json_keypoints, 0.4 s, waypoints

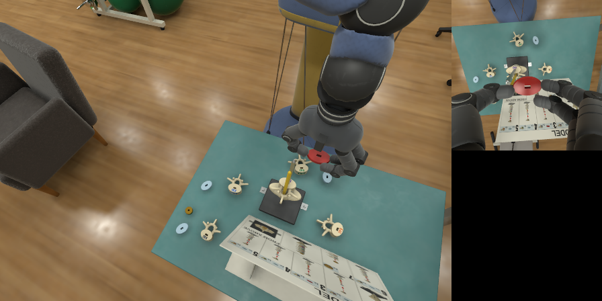R 633 191 350, -2 2 -100, -3 100 2, 39, tips 0 -33 159, 15 33 161, -15 23 158. Base. Camera 927 216 871, -34 -36 -87, -57 81 -11
{"arm": {"points": [635.2, 188.4, 470.3, 633.6, 161.8, 349.7, 631.7, 220.4, 351.1], "thumb": [0.0, -32.8, 158.8], "index": [15.2, 33.5, 160.8], "middle": [-15.2, 23.2, 158.1]}, "base": [0.0, 0.0, 0.000]}

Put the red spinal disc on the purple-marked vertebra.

{"arm": {"points": [666.6, 143.2, 458.9, 664.0, 124.0, 338.5, 661.6, 167.6, 339.5], "thumb": [0.0, -27.0, 156.7], "index": [15.2, 23.9, 158.1], "middle": [-15.2, 23.5, 158.0]}, "base": [-0.1, 0.1, 0.000]}
